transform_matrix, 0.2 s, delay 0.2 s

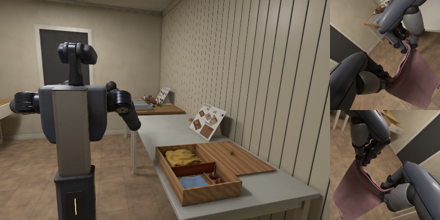R 495 -69 302, 16 13 -98, 75 62 21, 0, tips 13 40 122, 21 48 125, 4 50 126, -12 47 122, -28 49 109. L 480 23 302, 19 -8 -98, -90 37 -21, 0, tips 13 -43 125, 21 -54 127, 3 -52 128, -13 -47 121, -28 -49 109. Base. Camera -1019 -155 605, 94 -27 -21, -27 -96 4
right matrix: -0.637 0.754 0.161 0.495 0.771 0.623 0.133 -0.069 0.001 0.209 -0.978 0.302; gripper: 0.000; thumb: 0.013 0.040 0.122; index: 0.021 0.048 0.125; middle: 0.004 0.050 0.126; ring: -0.012 0.047 0.122; little: -0.028 0.049 0.109
left matrix: -0.380 -0.905 0.192 0.480 -0.925 0.371 -0.082 0.023 0.003 -0.209 -0.978 0.302; gripper: 0.000; thumb: 0.013 -0.043 0.125; index: 0.021 -0.054 0.127; middle: 0.003 -0.052 0.128; ring: -0.013 -0.047 0.121; little: -0.028 -0.049 0.109
base: 0.000 0.000 0.000

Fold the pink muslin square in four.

right matrix: -0.637 0.753 0.161 0.494 0.771 0.623 0.134 -0.070 0.001 0.210 -0.978 0.303; thumb: 0.020 0.070 0.106; index: 0.018 0.027 0.114; middle: 0.005 0.037 0.120; ring: -0.012 0.048 0.122; little: -0.027 0.049 0.109
left matrix: -0.379 -0.905 0.192 0.480 -0.925 0.371 -0.081 0.022 0.002 -0.209 -0.978 0.303; thumb: 0.017 -0.065 0.117; index: 0.020 -0.037 0.120; middle: 0.004 -0.042 0.122
base: -0.006 0.000 -0.079
